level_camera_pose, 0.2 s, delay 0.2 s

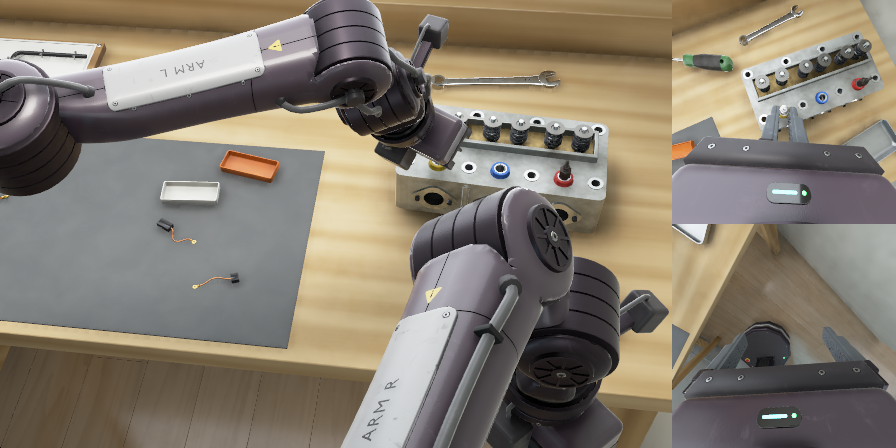R 121 709 302, 0 100 0, 60 0 -80, 110. L 78 772 700, 32 84 44, 80 1 -60, 12. Camera 875, -4 79 61, 100 4 0
R530677326500600500560500420110 L519693425532584544580501440012

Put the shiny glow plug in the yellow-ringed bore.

R530677325500600500560500420110 L520697425532584544580501440000
